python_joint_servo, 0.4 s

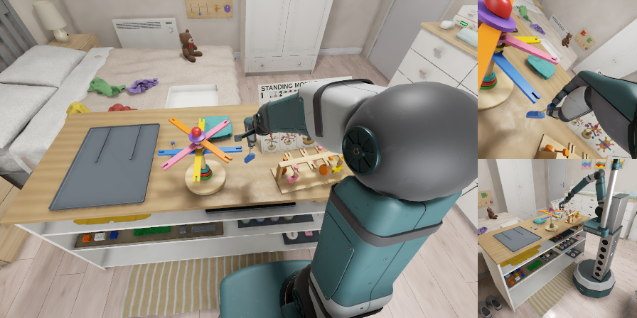R joints -7 6 125 10 0, 539 74 986, 3 0 -100, 99 13 3, 3, tips 15 33 125, 16 59 126, 7 44 68. Torso joints 577. Base. Head -6 50. Camera 17 165 1525, 64 -6 -77, -10 -100 0
arm.servo_j([-0.123, 0.102, 2.182, 0.182, -0.004])
arm.gripper.move(0.003)
arm.move_thumb(0.015, 0.033, 0.125)
arm.move_index(0.016, 0.059, 0.126)
arm.move_middle(0.007, 0.044, 0.068)
torso.move(0.577)
base.move(0.000, 0.000, 0.000)
head.move(-0.096, 0.873)

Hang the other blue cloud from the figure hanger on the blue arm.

arm.servo_j([-0.150, 0.116, 2.181, 0.170, 0.001])
arm.gripper.move(0.000)
arm.move_thumb(0.016, 0.039, 0.124)
arm.move_index(0.017, 0.053, 0.125)
head.move(-0.097, 0.872)
